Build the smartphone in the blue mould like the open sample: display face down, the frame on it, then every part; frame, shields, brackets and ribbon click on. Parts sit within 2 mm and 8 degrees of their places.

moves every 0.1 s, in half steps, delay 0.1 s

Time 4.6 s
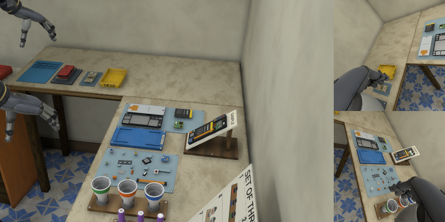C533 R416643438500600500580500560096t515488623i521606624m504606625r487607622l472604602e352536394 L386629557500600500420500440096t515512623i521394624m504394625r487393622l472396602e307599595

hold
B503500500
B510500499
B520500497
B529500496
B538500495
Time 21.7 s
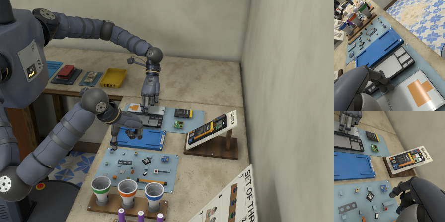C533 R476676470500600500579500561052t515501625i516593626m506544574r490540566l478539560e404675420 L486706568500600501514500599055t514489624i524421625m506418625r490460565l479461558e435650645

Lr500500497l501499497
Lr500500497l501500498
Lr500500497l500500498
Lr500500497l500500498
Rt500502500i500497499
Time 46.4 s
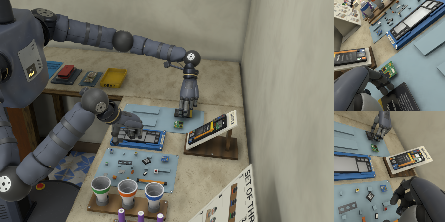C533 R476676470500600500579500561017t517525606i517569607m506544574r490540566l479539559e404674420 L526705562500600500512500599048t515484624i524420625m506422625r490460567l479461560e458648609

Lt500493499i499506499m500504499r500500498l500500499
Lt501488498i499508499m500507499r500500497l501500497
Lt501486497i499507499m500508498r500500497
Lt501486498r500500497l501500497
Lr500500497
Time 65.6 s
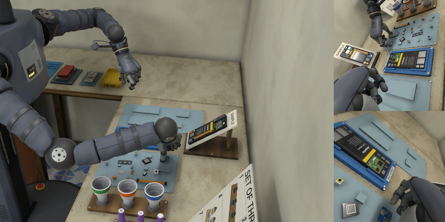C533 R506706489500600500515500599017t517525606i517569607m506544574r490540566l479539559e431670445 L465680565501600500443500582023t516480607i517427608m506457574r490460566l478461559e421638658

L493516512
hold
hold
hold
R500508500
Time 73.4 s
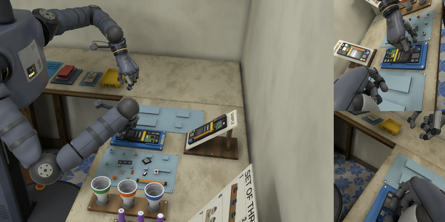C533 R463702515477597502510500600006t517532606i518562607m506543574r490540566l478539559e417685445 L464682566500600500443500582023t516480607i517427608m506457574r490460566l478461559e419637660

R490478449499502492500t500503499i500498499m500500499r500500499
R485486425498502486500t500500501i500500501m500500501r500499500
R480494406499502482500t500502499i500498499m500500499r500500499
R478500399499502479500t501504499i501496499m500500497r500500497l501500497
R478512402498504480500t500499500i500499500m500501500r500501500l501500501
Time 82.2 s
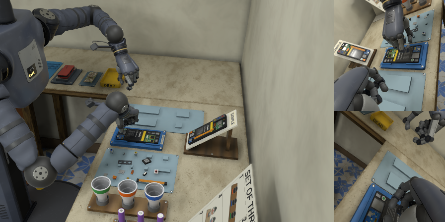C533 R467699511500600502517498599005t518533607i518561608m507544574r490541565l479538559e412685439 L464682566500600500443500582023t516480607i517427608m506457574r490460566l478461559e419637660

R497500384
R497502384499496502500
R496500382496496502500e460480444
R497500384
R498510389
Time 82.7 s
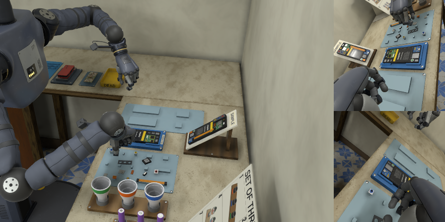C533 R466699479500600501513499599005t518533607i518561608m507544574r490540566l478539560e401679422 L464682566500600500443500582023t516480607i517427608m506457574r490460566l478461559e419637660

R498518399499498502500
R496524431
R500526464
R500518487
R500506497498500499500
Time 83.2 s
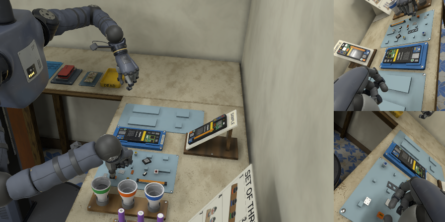C533 R466704463499600501513500599005t518533607i518561608m507544574r490540566l478539560e394677416 L464682566500600500443500582023t516480607i517427608m506457574r490460566l478461559e419637660

hold
hold
R498506503
R495514503
R495522503
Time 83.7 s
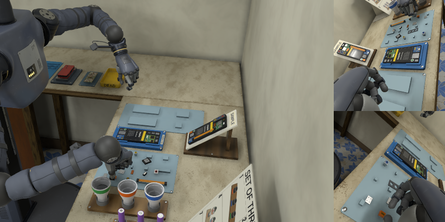C533 R465706463500600500513500599005t518533607i518561608m507544574r490540566l478539560e393677416 L464682566500600500443500582023t516480607i517427608m506457574r490460566l478461559e419637660

R497524500500502500500
R500518500
R500510500
hold
hold
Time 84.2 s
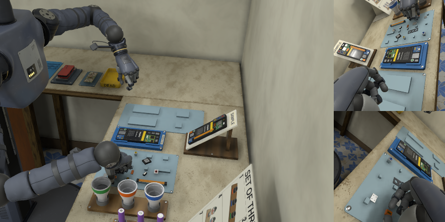C533 R465710463500600500513500599005t518533607i518561608m507544574r490540566l478539560e392678417 L464682566500600500443500582023t516480607i517427608m506457574r490460566l478461559e419637660

Rt500504500i501496500
Rt500505500i501495500
Ri501495500
Ri500495500
Rt500498499i500499499
Rt500500497i501497497m500500498r500501498l501500498
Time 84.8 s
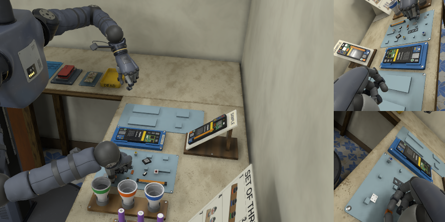C533 R465710463500600500513500599000t518536607i518556609m507544574r490540566l478539560e392678417 L464682566500600500443500582023t516480607i517427608m506457574r490460566l478461559e419637660

Rt500502497m500500497r500500497
Rt500504499i500497499m500500497r500500497l501500497
Rt500504499m500500497r500500497
Rm500500497r500500497l500500498
Rm500500497r500500497l500500498
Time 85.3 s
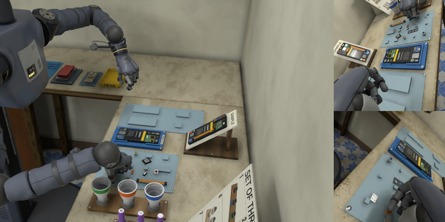C533 R465710463500600500513500599000t518536606i519556608m507544570r490540562l479539556e392678417 L464682566500600500443500582023t516480607i517427608m506457574r490460566l478461559e419637660

R500500500m500500497r500500497l500500498
R500496500m500500497l500501498
R500488500
R501472506i501496498m500501498r500501499l500501498
R499458517503500502500
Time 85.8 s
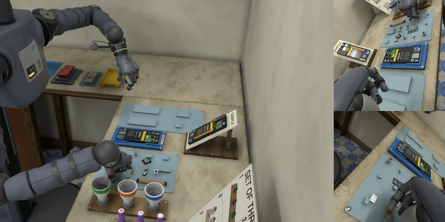C533 R465708463500600500514500599000t518536606i519556608m507544565r490540559l479540554e393678416 L464682566500600500443500582023t516480607i517427608m506457574r490460566l478461559e419637660

R500452548508500503500
R500458581509502505500r499501499
R500472604511502506500
R498488616512502507500
R497498620514502508500
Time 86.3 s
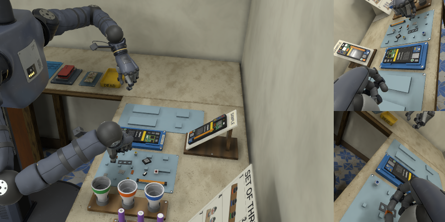C533 R465698483496600507515493599000t518536606i519555608m507545564r490542558l478541552e402681425 L464682566500600500443500582023t516480607i517427608m506457574r490460566l478461559e419637660

R497500620514502508500
R500500620513502505500
R500504620513502505500
R498510616511502506500e520528574
R498518603508502503500
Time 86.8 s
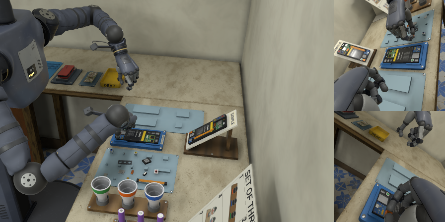C533 R464699516489597519517483597000t518536606i519555608m507545564r490542558l478541552e410688443 L464682566500600500443500582023t516480607i517427608m506457574r490460566l478461559e419637660

R497526569504502501500
R498530534
R500520510
hold
hold
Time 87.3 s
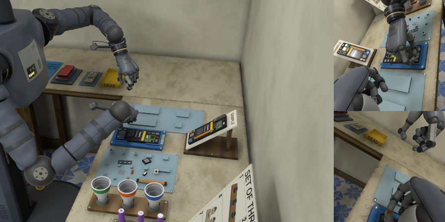C533 R464704529488597522518480596000t518536606i519555608m507545564r490542558l478541552e410691450 L464682566500600500443500582023t516480607i517427608m506457574r490460566l478461559e419637660

hold
R498506499501502506500
R498510499501504508500
R500510500501504506500
R500508500
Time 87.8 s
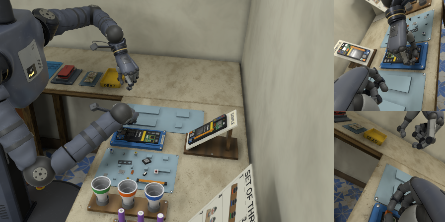C533 R463706529485596523521481596000t518536606i519555608m507545564r490542558l478541552e410692450 L464682566500600500443500582023t516480607i517427608m506457574r490460566l478461559e419637660

R500506500
R500504500
R501502498
R502500497
R502500497
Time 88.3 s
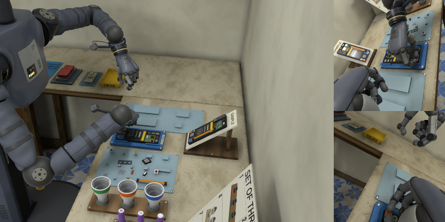C533 R464707529485596523521481596000t518536606i519555608m507545564r490542558l478541552e409692450 L464682566500600500443500582023t516480607i517427608m506457574r490460566l478461559e419637660

R500500497498500499500
R498500499491500493500
R499500502482500484500
R498502503477500477500t502504499r500501500
R496502502479502478500
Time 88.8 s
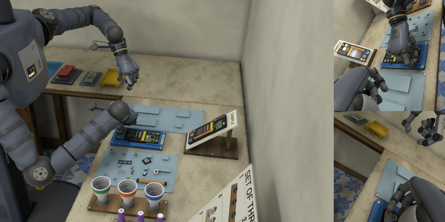C533 R464707529495599512520490597000t518536606i519555608m507545564r490542558l478541552e410691449 L464682566500600500443500582023t516480607i517427608m506457574r490460566l478461559e419637660

R496502502488502486500
R499502502497500495500t500503499i500497499
Rt500501499i500499499
Rt500499500i500501500
Rt500498500i500502500
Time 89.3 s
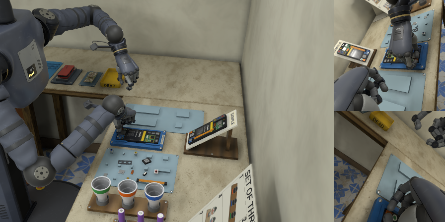C533 R464708529502600506520494598000t518536607i519556608m507545564r490542558l478541552e410691449 L464682566500600500443500582023t516480607i517427608m506457574r490460566l478461559e419637660

Rt500496500i500504500
hold
hold
hold
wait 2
R500496500
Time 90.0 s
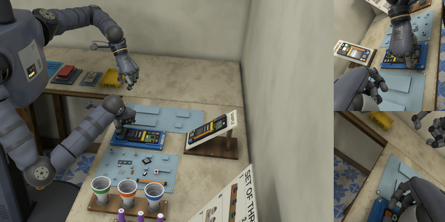C533 R464708529501600506520493598005t518532606i519559608m507545564r490542558l478541552e410691449 L464682566500600500443500582023t516480607i517427608m506457574r490460566l478461559e419637660

R501490498
R505476491500506500500t500501500i500501500m500499503r500499502l500500502
R510466480497512500500t499497500i499505500m500499506r500498503
R529468454497526500500t499493501i499509500m500499507r500499503l501499505
R547476427497538500500i499507500m500500506l501499504
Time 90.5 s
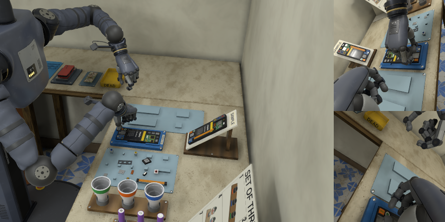C533 R467702524502600505530495595010t518529607i518564608m507544570r490541560l478540555e412689446 L464682566500600500443500582023t516480607i517427608m506457574r490460566l478461559e419637660

R556486409498550503500t499496500i499504500r500500502l500500503
R559494402498558503500r500500502l500500502
R561500400496560502500t500500499m499500501r500500502l500499502e484498475
R561504403496558502500r500500502l501499502
R560512407496550502500m500500501r500500502
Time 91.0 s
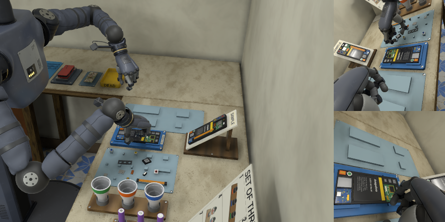C533 R483700498501600502573498568016t517525606i517568608m506544574r490541564l478539559e408687438 L464682566500600500443500582023t516480607i517427608m506457574r490460566l478461559e419637660

R554522415496538502500r500500502
R536528442499522502500
R517530472
R505518491
R500506500498500499500
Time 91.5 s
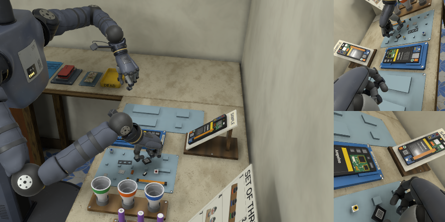C533 R491706484500600501585500553016t517525606i517568608m506544574r490541565l479539560e407687436 L464682566500600500443500582023t516480607i517427608m506457574r490460566l478461559e419637660

hold
hold
R500508500
R500516500
R500522500
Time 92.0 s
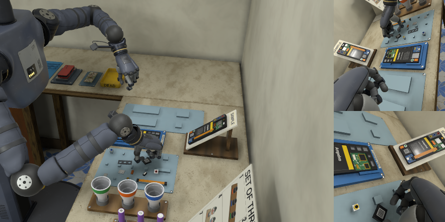C533 R492708484500600500585500553016t517525606i517568608m506544574r490541565l479539560e406687436 L464682566500600500443500582023t516480607i517427608m506457574r490460566l478461559e419637660

R500522500
R499516502502500501500
R499508502
R500504500
hold
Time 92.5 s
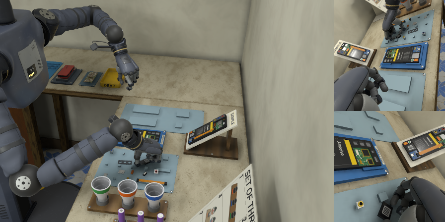C533 R491712485499600501585500553016t517525606i517568608m506544574r490541565l479539560e405688436 L464682566500600500443500582023t516480607i517427608m506457574r490460566l478461559e419637660

hold
Rt500504500i500496500
Rt500505500i500495500
Ri500495500
Rt500499500i500499500
Rt500501499i500497498m500500499l500500499
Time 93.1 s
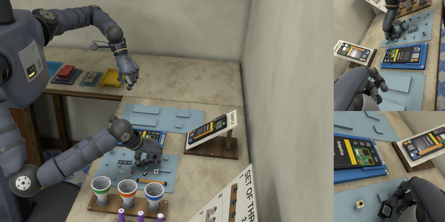C533 R491712485499600501585500553012t517528607i517566609m506544574r490541565l479539560e405688436 L464682566500600500443500582023t516480607i517427608m506457574r490460566l478461559e419637660

Rt500502498i501496497m500500497r500500497l500500497
hold
Rt501504499i501495499m500500497r500500497
Rt501505498m500500497r500500497l501501498
Ri501494498m500500497l501501498
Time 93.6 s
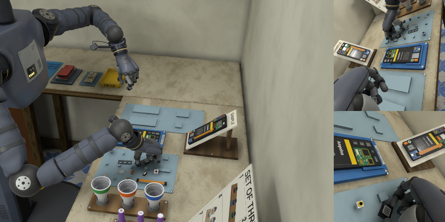C533 R491712485499600501585500553012t517528607i518565608m507544571r490541562l478539557e405688436 L464682566500600500443500582023t516480607i517427608m506457574r490460566l478461559e419637660

Rm500500497r500500497l501501498
Rm500500497r500501497l500501498
R500496500
R500490500m500500497r500501497l500500498
R499476502498504499500
